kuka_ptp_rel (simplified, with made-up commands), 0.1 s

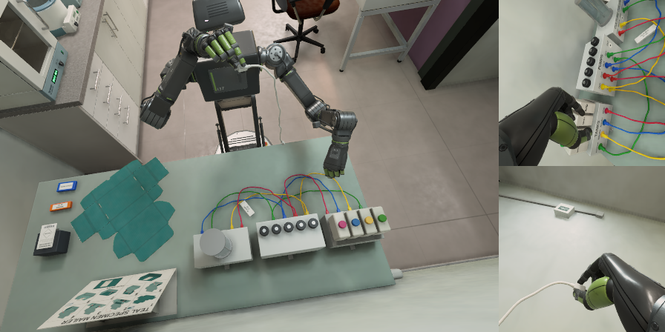R joints 105 12 -44 108 22 -73 55, 436 55 755, 84 48 -26, 23 12 97, 1, tips 15 36 124, 16 58 125, 7 45 62, -10 43 56, -22 42 51. L joints 51 31 -2 89 41 -99 -41, 579 366 284, 22 28 -94, -77 64 2, 14, tips 15 -27 124, 16 -67 125, 7 -44 74, -10 -40 66, -21 -39 60. Torso joints 460. Base. Camera 911 41 1175, -42 -1 -91, 14 99 -7

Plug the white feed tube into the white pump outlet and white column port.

R: PTP_REL {A1 0.13, A2 -0.09, A3 -0.01, A4 0.08, A5 -0.01, A6 -0.19, A7 0.04}
R: GRIP(0.0)
L: PTP_REL {A1 -0.11, A2 0.08, A3 0.13, A4 0.23, A5 0.09, A6 -0.10, A7 0.03}
SET_base({forward 0.6, left -0.2, turn_left 0.00})
